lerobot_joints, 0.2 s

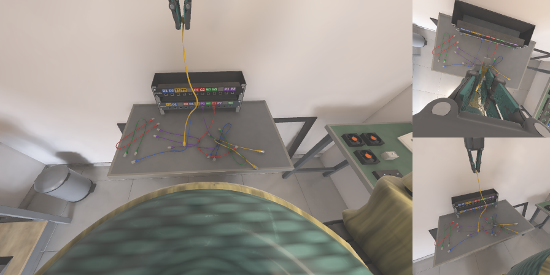R joints 156 17 54 101 -37 -75 60, 609 35 550, 15 -1 -99, -4 -100 0, 11. Torso joints 735. Base. Head -3 54. Camera 123 -4 674, 59 -3 -81, -5 -100 0
{"j1.pos": 156.4, "j2.pos": 17.5, "j3.pos": 53.9, "j4.pos": 101.4, "j5.pos": -37.4, "j6.pos": -74.8, "j7.pos": 60.0, "grip.pos": 10, "t1.pos": 734.9, "forward.pos": 0.0, "left.pos": 0.0, "turn_left.pos": 0.0, "pan.pos": -2.8, "tilt.pos": 53.9}

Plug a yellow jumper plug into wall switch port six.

{"j1.pos": 156.0, "j2.pos": 11.9, "j3.pos": 56.2, "j4.pos": 100.7, "j5.pos": -35.6, "j6.pos": -71.8, "j7.pos": 64.4, "grip.pos": 0, "t1.pos": 735.6, "forward.pos": 0.1, "left.pos": 0.0, "turn_left.pos": 0.0, "pan.pos": -2.7, "tilt.pos": 53.8}
